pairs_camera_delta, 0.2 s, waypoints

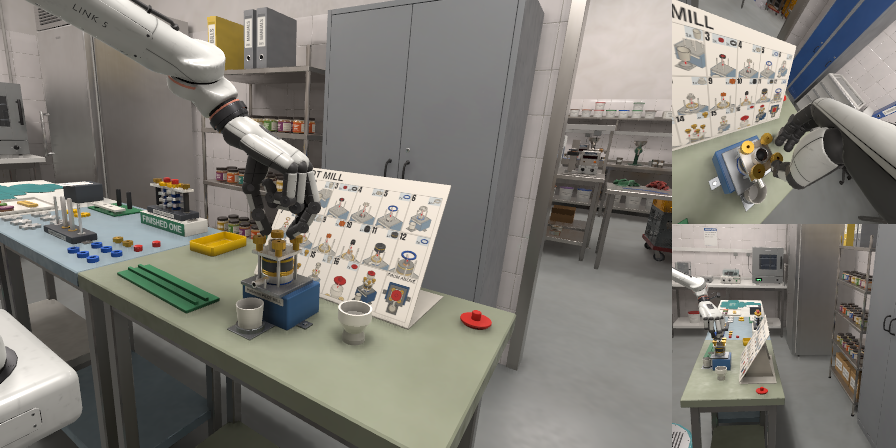R -103 4 698, -5 97 24, 100 5 1, 27, tips 21 42 176, 33 90 178, 9 91 178, -14 57 94, -30 56 84. Base. Camera 371, 5 -97 -25

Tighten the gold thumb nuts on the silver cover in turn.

position x=-4 y=-1 z=+2 rotation rx=+1.2 ry=-14.0 rz=-3.5 grip=+1 thumb thumb_x=+0 thumb_y=-1 thumb_z=+0 index index_x=+0 index_y=+0 index_z=+0 middle middle_x=+0 middle_y=+0 middle_z=+0 ring ring_x=+0 ring_y=+0 ring_z=+0 little little_x=+0 little_y=+0 little_z=+0 | base forward=+0 left=+0 turn_left=+0.0
